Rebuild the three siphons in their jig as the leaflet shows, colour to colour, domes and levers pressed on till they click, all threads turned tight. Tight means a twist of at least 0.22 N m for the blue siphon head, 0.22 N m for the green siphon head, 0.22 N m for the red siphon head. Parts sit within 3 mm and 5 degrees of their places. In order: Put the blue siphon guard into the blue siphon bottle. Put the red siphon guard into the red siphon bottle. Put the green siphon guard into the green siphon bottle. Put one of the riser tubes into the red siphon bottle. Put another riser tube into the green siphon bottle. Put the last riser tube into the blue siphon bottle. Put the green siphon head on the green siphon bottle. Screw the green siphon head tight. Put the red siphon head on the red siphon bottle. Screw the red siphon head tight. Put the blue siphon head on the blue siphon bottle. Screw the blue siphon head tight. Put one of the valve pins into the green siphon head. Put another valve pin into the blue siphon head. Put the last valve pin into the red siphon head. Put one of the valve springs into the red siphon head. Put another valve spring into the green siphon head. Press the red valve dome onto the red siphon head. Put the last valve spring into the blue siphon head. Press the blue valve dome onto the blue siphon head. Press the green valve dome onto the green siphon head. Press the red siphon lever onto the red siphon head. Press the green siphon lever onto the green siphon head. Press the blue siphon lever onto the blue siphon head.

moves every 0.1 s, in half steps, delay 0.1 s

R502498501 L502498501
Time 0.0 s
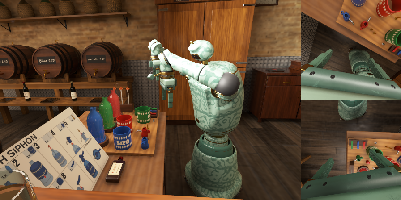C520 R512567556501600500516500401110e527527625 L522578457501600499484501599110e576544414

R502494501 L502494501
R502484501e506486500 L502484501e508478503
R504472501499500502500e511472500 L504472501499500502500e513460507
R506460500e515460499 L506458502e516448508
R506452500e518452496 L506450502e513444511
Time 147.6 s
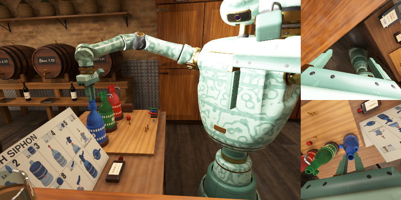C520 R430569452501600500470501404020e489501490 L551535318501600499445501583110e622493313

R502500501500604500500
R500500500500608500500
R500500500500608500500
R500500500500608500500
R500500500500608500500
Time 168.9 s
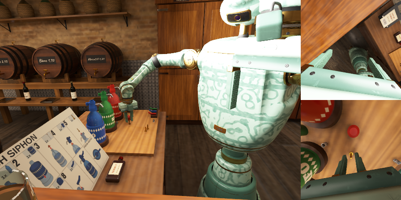C520 R466625504501600500587499549024e514534545 L551535318501600499445501583110e622493313

hold
hold
hold
R502498501
hold
hold
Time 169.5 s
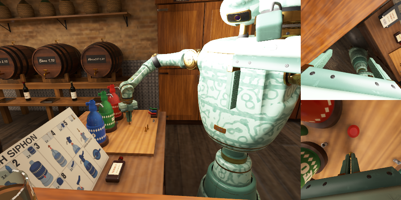C520 R466625504501600500587499549005e514534545 L551535318501600499445501583110e622493313

hold
R500478500
R500450500
R500418500
R500396500
R496384499
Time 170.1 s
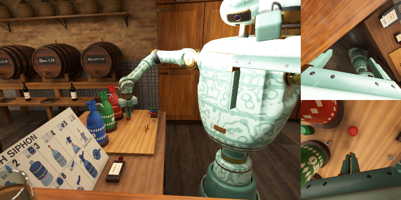C520 R466615504500600500587500549005e514525545 L551535318501600499445501583110e622493313

R491382495499504497500
R478386490501508498500
R465392486500512500500
R450406480500516500500
R438414476501520498500
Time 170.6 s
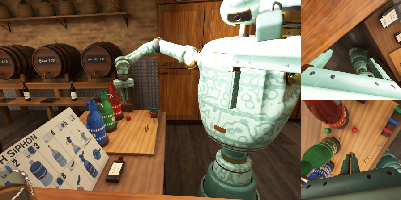C520 R461585502500600500589500545005e516509544 L551535318501600499444501583110e622493313

R429418473499522497500
R420416468498524499500
R423420465499524502500
R431430467499522502500
R447456477499516502500
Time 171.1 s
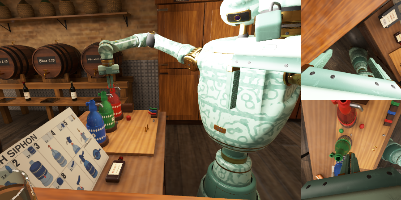C520 R442564495502600501596498526005e505498528 L551535318501600499445501583110e622493313

R460484486499512502500
R479506495
R492518499499504502500
R499516502
hold
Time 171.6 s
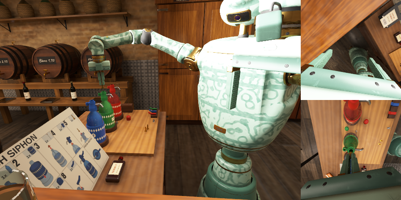C520 R433560491501600500599499517005e500496518 L551535318501600499445501583110e622493313

hold
hold
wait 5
R502506501
R502512501
R502514501
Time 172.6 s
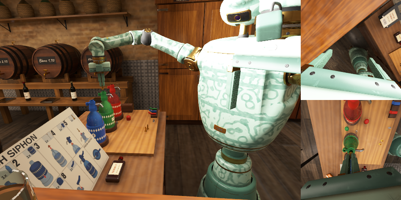C520 R433562491501600500599499517005e500496519 L551535318501600499445501583110e622493313

R502512501
R502510501
R502508501
R502506501
hold
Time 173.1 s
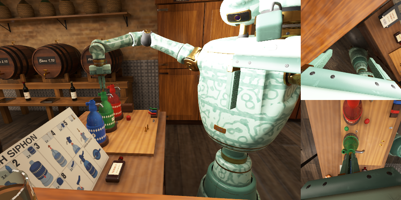C520 R434565491501600500599499517005e499498519 L551535318501600499445501583110e622493313

hold
hold
R500506500
R500512500
R500514500
R502512501
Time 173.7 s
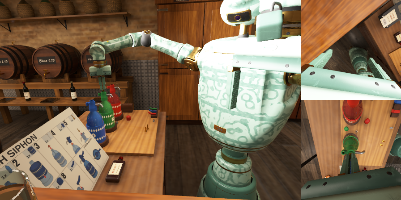C520 R434567491501600500599499517005e499498519 L551535318501600499445501583110e622493313

hold
R502502501
hold
hold
R500498500500500500513
hold
